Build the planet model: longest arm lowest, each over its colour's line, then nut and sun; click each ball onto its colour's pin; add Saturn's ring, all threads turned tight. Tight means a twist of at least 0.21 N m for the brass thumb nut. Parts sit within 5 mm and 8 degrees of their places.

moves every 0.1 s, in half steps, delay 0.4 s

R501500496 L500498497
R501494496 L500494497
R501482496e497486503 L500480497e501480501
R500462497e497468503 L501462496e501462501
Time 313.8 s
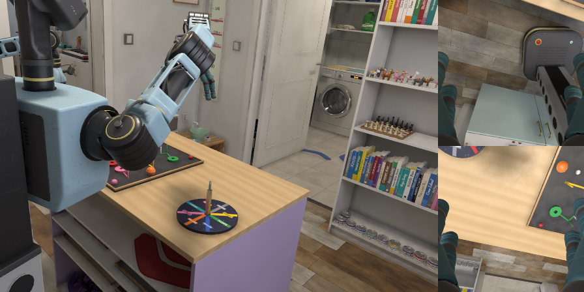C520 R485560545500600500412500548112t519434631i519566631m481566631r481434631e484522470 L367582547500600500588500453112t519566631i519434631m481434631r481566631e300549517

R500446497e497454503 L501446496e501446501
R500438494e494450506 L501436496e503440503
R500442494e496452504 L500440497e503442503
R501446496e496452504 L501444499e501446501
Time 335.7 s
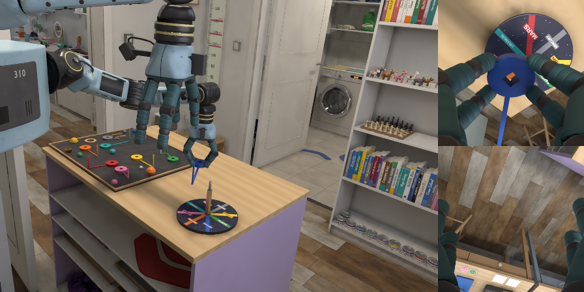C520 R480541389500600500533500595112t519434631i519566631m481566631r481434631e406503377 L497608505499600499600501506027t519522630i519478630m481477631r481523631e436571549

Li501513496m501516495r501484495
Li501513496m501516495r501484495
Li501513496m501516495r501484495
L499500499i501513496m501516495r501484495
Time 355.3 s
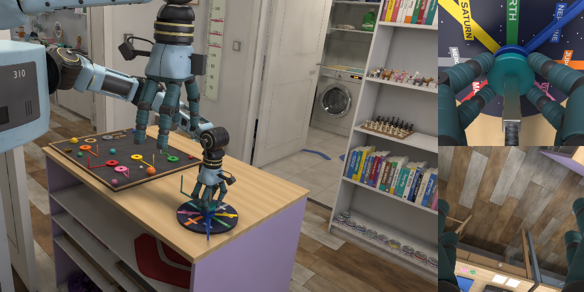C520 R480541389500600500533500595112t519434631i519566631m481566631r481434631e406503378 L504638497500600500431500427030t519523631i519477631m481476631r481524631e445563543

Li500498500
L499476499
L499436499
L499402499
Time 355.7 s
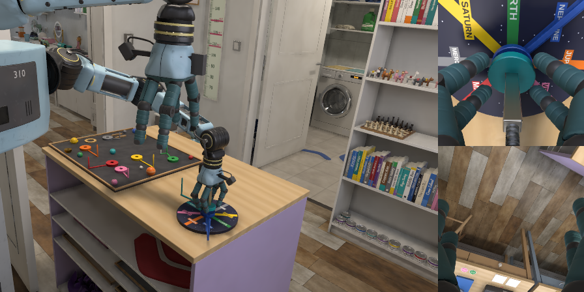C520 R480541389500600500533500595112t519434631i519566631m481566631r481434631e406503378 L504638498500600500432500427044t519531631i519470631m481470631r481530631e445563543

L497384497
L487388510501498501500
L471400533501496501500
L450430563500492503500
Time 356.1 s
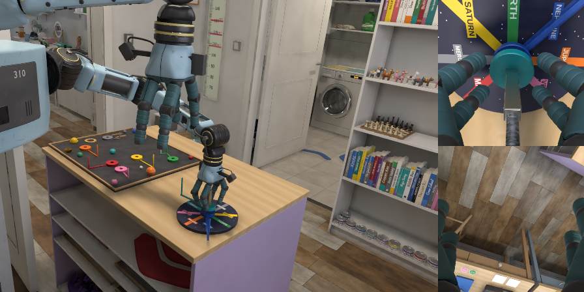C520 R480541389500600500533500595112t519434631i519566631m481566631r481434631e406503378 L504631498500600500432500427046t519531631i519469631m481469631r481531631e444560545

L430462591499490501500
L415490610499488501500
L408506617501488501500
L405514617501486501500
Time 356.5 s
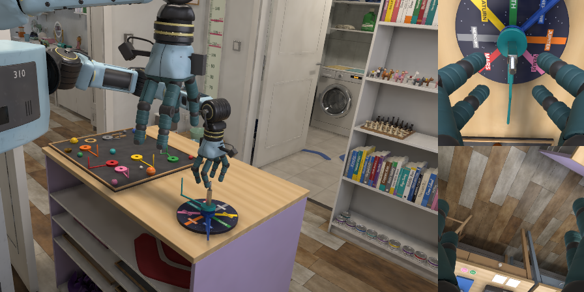C520 R480541389500600500533500595112t519434631i519566631m481566631r481434631e406503378 L501612501501600500433500426046t519531631i519469631m481469631r481531631e440554552

L407518616500486503500
L408518617500486503500
L408520617500488503500
L408522617501488501500e398444518
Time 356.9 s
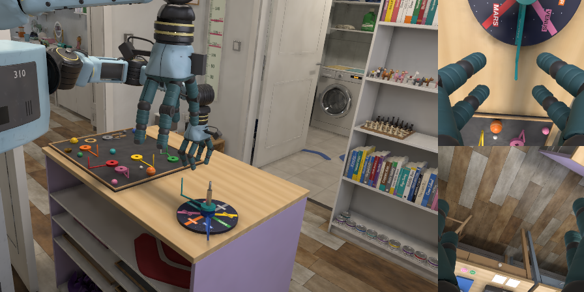C520 R480541389500600500533500595112t519434631i519566631m481566631r481434631e406503378 L485611523501600500439501421046t519531631i519469631m481469631r481531631e422545567

L408522617501486501500
L408522617500486500500
L409522616500486500500
L409522616501488501500
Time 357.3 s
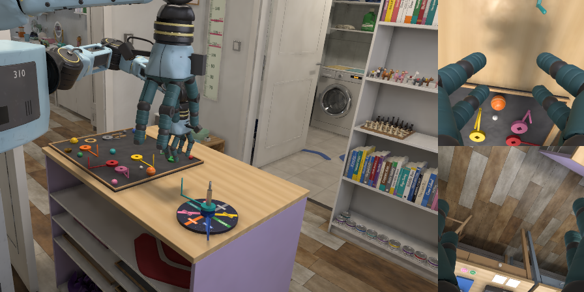C520 R480541389500600500533500595112t519434631i519566631m481566631r481434631e406503378 L471615542500600500445500417046t519531631i519469631m481469631r481531631e402533574

L409524616501488501500e440476489
L411524617501488501500e445488491
L409524616501486501500e452498492
L411522614501486501500e459502493
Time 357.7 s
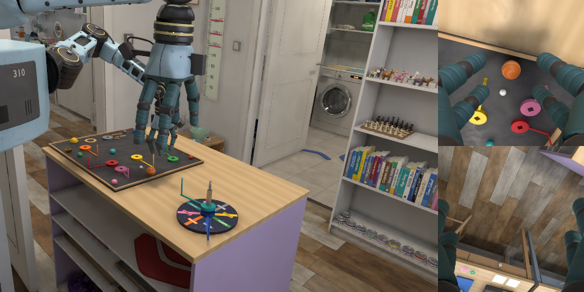C520 R480541389500600500533500595112t519434631i519566631m481566631r481434631e406503377 L452620566500600499453500412046t519531631i519469631m481469631r481531631e387525573

L411522614500488500500e466508495
L426518593501490499500e475512497
L455510554
hold
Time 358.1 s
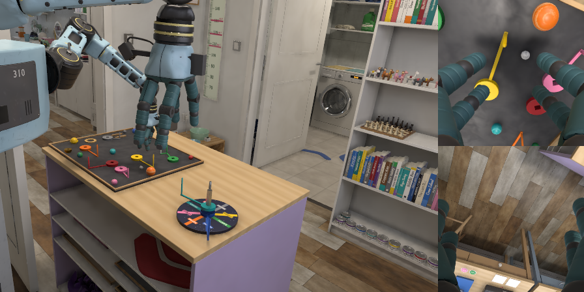C520 R480541389500600500533500595112t519434631i519566631m481566631r481434631e406503378 L436624588500600500461500408046t519531631i519469631m481469631r481531631e377524571

L497498500501500501500
hold
hold
hold
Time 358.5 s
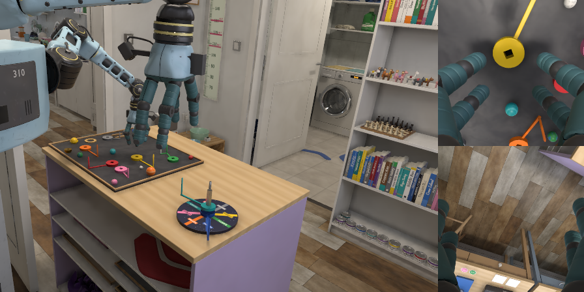C520 R480541389500600500533500595112t519434631i519566631m481566631r481434631e406503378 L427627600501600500465500406046t519531631i519469631m481469631r481531631e373525571

hold
L499538499500498500500
L499574499
L500592500
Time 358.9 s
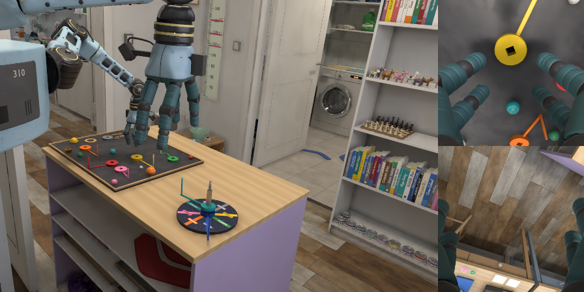C520 R480541389500600500533500595112t519434631i519566631m481566631r481434631e406503378 L427627600500600500465500406046t519531631i519469631m481469631r481531631e374525571

L500584500
L499558499
L496532499
L496512499
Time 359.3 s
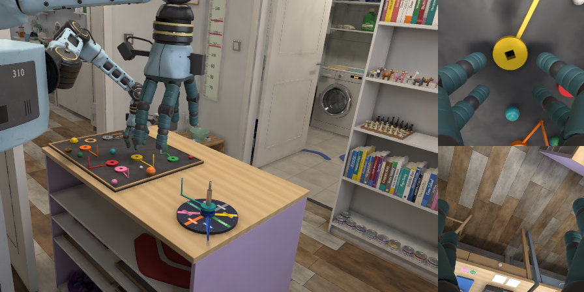C520 R480541389500600500533500595112t519434631i519566631m481566631r481434631e406503378 L427635600500600500465500406046t519531631i519469631m481469631r481531631e379530573

L496506499t500495500i500505500m500505500r500494500
Lt500489500i500511500m500511500r500489500
Lt500489500
Lt500498500i500504500m500504500r500496500
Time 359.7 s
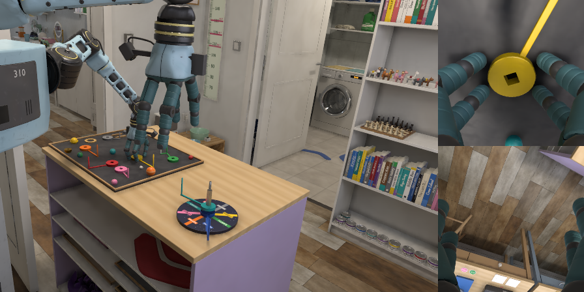C520 R480541389500600500533500595112t519434631i519566631m481566631r481434631e406503377 L428645600500600500465500406045t519531631i519469631m481469631r481530631e383533574

Lt500495498i500510497m500510497r500490497
Lt500491497i500517495m500517495r500484495
L499500499t500490497i500517495m500517495r500483495
L499466499r500484495e477486495
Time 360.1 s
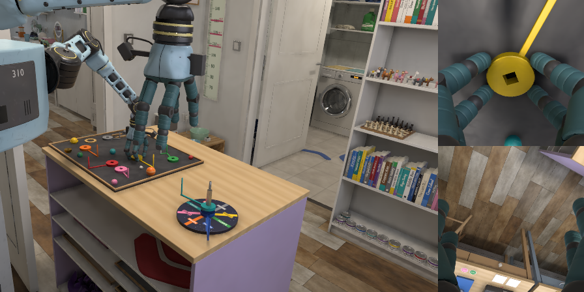C520 R480541389500600500533500595112t519434631i519566631m481566631r481434631e406503378 L428645600500600500465500406032t519524631i519475631m481476631r481524631e383533574

L499428499e460470489
L496398499e449458484
L494394497
L497424497
L499462499
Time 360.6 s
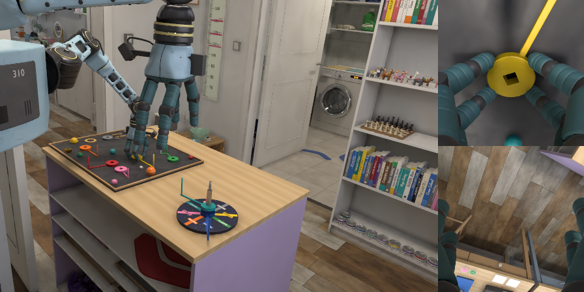C520 R480541389500600500533500595112t519434631i519566631m481566631r481434631e406504378 L428642600500600500465500406029t519523630i519477630m481478630r481522630e380531574

hold
hold
hold
hold
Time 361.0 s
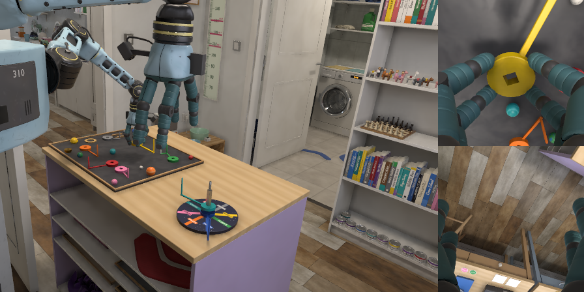C520 R479541388500600500533500595112t519434631i519566631m481566631r481434631e406503378 L427626600500600500465500406029t519523630i519477630m481478630r481522630e374525571

hold
B499501500
B491504500
B478511500
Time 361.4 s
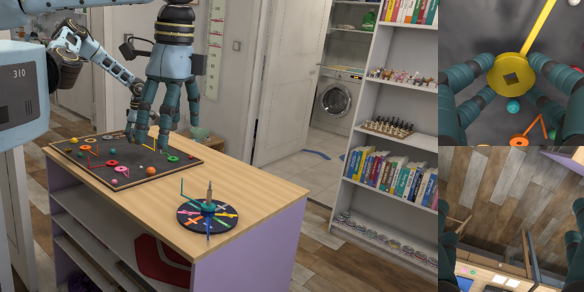C520 R480541389500600500533500595112t519434631i519566631m481566631r481434631e406503378 L428626600500600500465500406029t519523630i519477630m481478630r481522630e373525571

B466517499
B461520499
B464518500
B475513500
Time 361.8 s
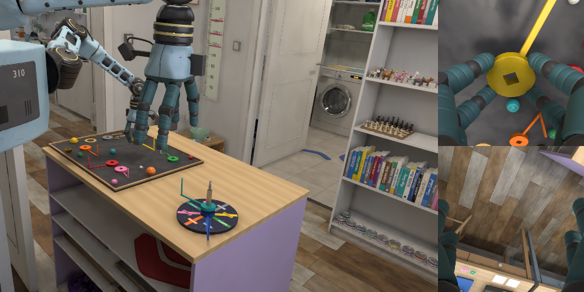C520 R479542390499600500533500595112t519434631i519566631m481566631r481434631e402503381 L426626601499600500465500406029t519523630i519477630m481478630r481522630e370525574

L507496490 B490506500
hold
hold
hold
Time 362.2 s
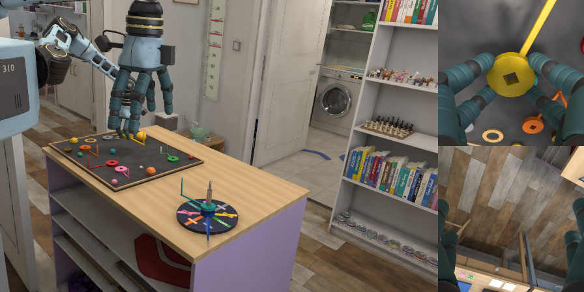C520 R464539405500600499533501595112t519434631i519566631m481566631r481434631e391503393 L412626616501600499465500406029t519523630i519477630m481478630r481522630e359525586

hold
hold
hold
hold
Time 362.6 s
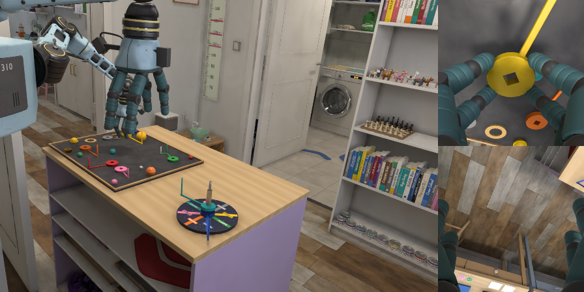C520 R466542403499600500533500594112t519434631i519566631m481566631r481434631e391504393 L414626615500600500465500406029t519523630i519477630m481478630r481522630e359525586

hold
hold
hold
hold
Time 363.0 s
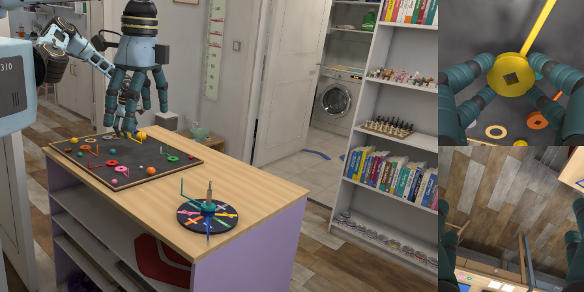C520 R464541405500600500533500595112t519434631i519566631m481566631r481434631e391504393 L412626616500600500465500406029t519523630i519477630m481478630r481522630e359525587

L528492457500492500500
L560486413500484500500
L582480382500478500500
L585478376500476500500e544496507
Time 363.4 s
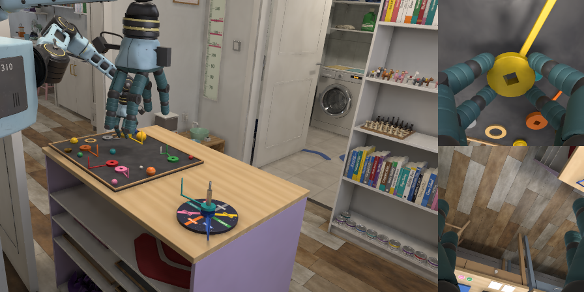C520 R465541404500600500533500594112t519434631i519566631m481566631r481434631e391503393 L413626616500600500465500406029t519523630i519477630m481478630r481522630e359525586

L582476376500476500500e544508509
L581474377499476499500
L582474379499476499500
L582474379499478499500
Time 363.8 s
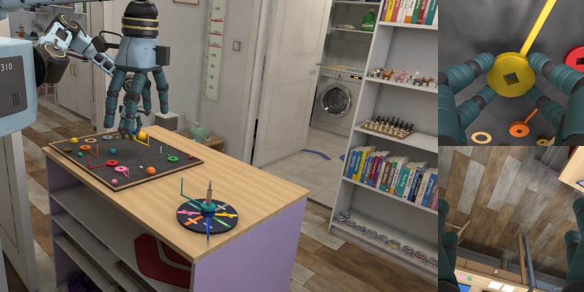C520 R465541404500600500533500594112t519434631i519566631m481566631r481434631e391504393 L424624601500600500475500403029t519523630i519477630m481478630r481522630e365522587

L583474377499478499500
L583474377499476499500
L582474379500476497500
L582474379501476499500
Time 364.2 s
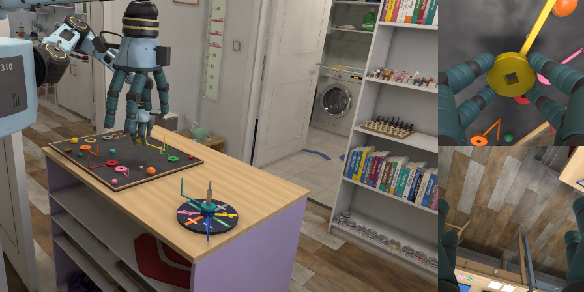C520 R465541404500600500533500594112t519434631i519566631m481566631r481434631e391503393 L441619576499600500491500400029t519523630i519478630m481478630r481522630e376525589

L582474379500476500500
L583474377499476499500
L583476377499476499500
L582476379500478497500
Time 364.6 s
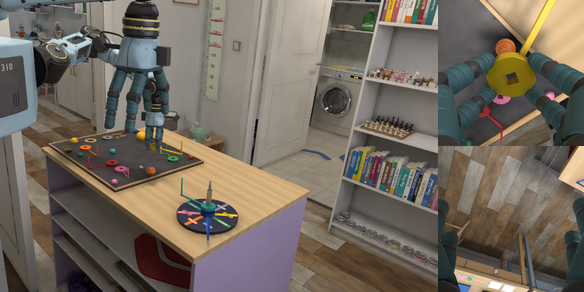C520 R465541404500600500533500594112t519434631i519566631m481566631r481434631e391503393 L454615556500600500504500400029t519523630i519478630m481478630r481522630e392535588

L581478377500478497500e609556417
L582480376500476497500
L585484376500476497500
L583492377500476497500
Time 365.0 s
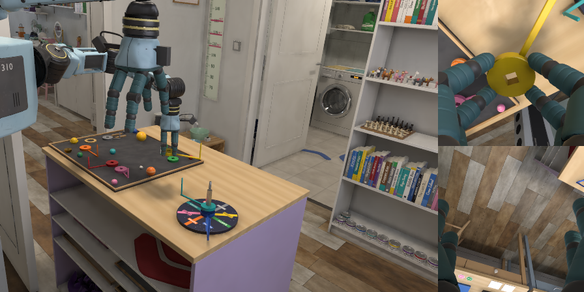C520 R465541404500600500533500594112t519434631i519566631m481566631r481434631e391503393 L470610534499600500519500402029t519523630i519478630m481478630r481522630e413549580

L579510382500478497500
L571526393500480497500
L547524429
hold
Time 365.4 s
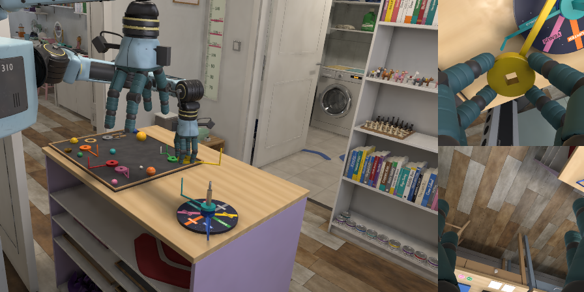C520 R465541404500600500533500594112t519434631i519566631m481566631r481434631e391503393 L488607509499600500535500406029t519523630i519478630m481478630r481522630e431556560

hold
L497500503500500497500
hold
hold
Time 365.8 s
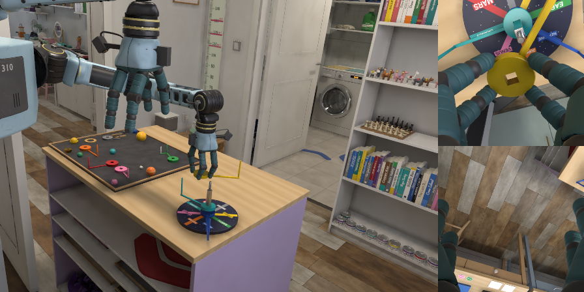C520 R465541404500600500533500594112t519434631i519566631m481566631r481434631e390503393 L497611495499600500543500410029t519523630i519478630m481478630r481522630e439558544

hold
hold
hold
L517502511501498499500
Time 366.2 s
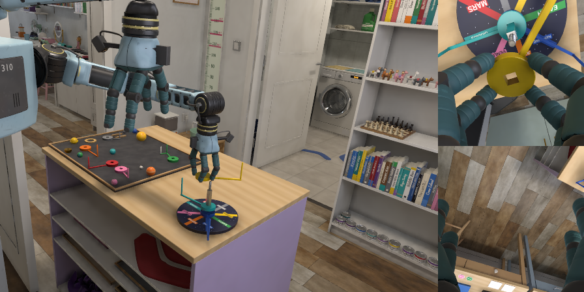C520 R465541404500600500533500594112t519434631i519566631m481566631r481434631e391503393 L498611495500600500543500410029t519523630i519478630m481478630r481522630e438558544

L536510518
L534526517500498497500
L518540507
L503548503
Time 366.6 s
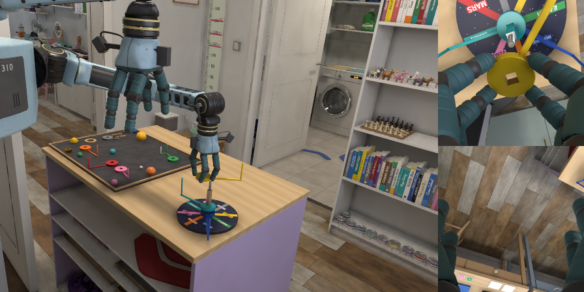C520 R465541404500600500533500594112t519434631i519566631m481566631r481434631e391503393 L498611495500600500544500410029t519523630i519478630m481478630r481522630e439558544

L497550500
L496550499
L497554500
L497560500
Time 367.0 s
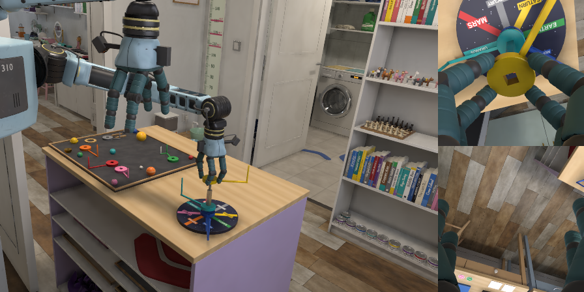C520 R465541404500600500533500594112t519434631i519566631m481566631r481434631e391503393 L503617497501600500544500410029t519523630i519478630m481478630r481522630e439560541

L496568499
L496560499t499491498i501514496m501515496r501483495
L496548499
L496526499
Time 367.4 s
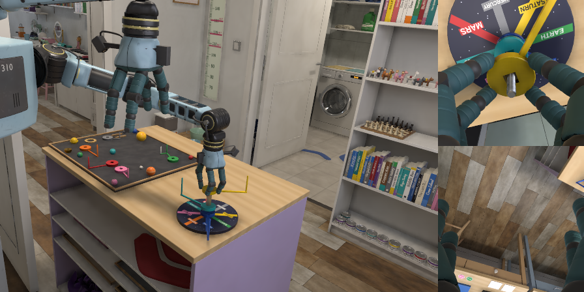C520 R465541404500600500533500594112t519434631i519566631m481566631r481434631e391503393 L503626498501600500544499410029t519523630i519478630m481478630r481522630e439564539

hold
L496502499i501515495m501515494r501484494
hold
hold
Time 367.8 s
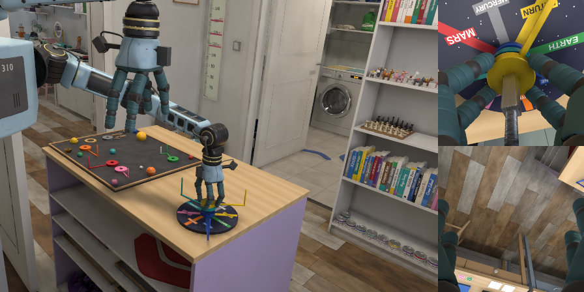C520 R465541404500600500533500594112t519434631i519566631m481566631r481434631e391503393 L503637497501600500544499410029t519523630i519477630m481477631r481522630e438567536

Lt500494498i501511497m501512497r501488496
Lt500498499i500504499m500504499r500496499
Lt500501500i500499500m500499500r500501500
Lt500503500i500497500m500497500r500503500
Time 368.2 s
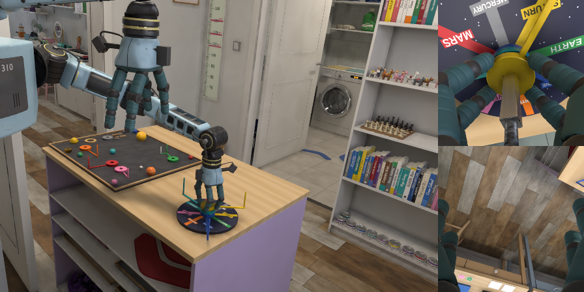C520 R465541404500600500533500594112t519434631i519566631m481566631r481434631e391503393 L503638497501600500544499410029t519523630i519477630m481477630r481522630e438567536

Lt500505500i500495500m500495500r500505500
Lt500507500i500493500m500493500r500508500
L497498500t500505501i500494501
R496500499 Li500497501m500497501r500504501
L497492500
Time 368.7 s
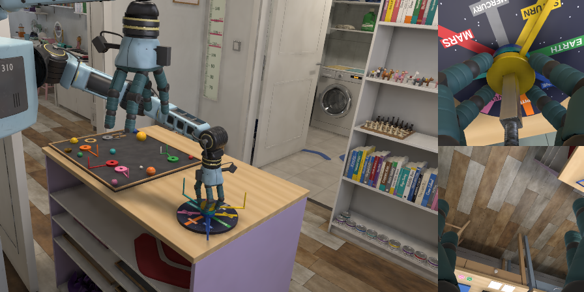C520 R465541404500600500533500594112t519434631i519566631m481566631r481434631e391503393 L503638497501600500544499410034t519525630i519475630m481475630r481524630e438567536

L497462500
L497426500
L497402500
L497394500
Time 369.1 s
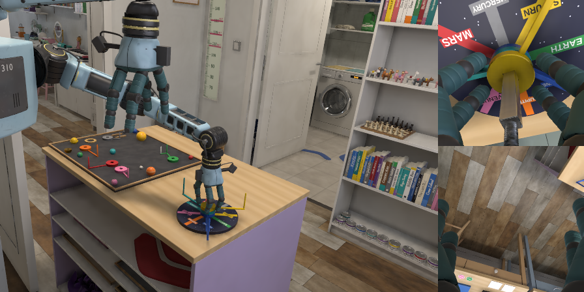C520 R465541404500600500533500594112t519434631i519566631m481566631r481434631e391503393 L503638497501600500544499410046t519531631i519469631m481469631r481531631e438567536

L497394500
L497402500
L497432497
hold
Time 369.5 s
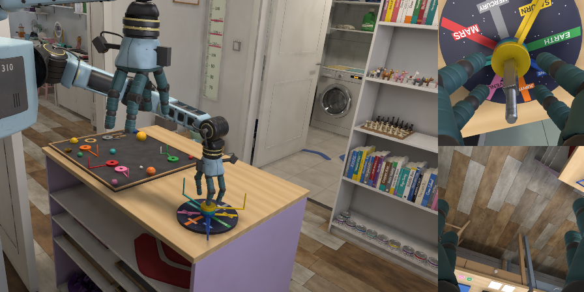C520 R465541404500600500533500594112t519434631i519566631m481566631r481434631e391503393 L503625497502600500544499410046t519531631i519469631m481469631r481531631e439562541

hold
L497498500
hold
B499500500
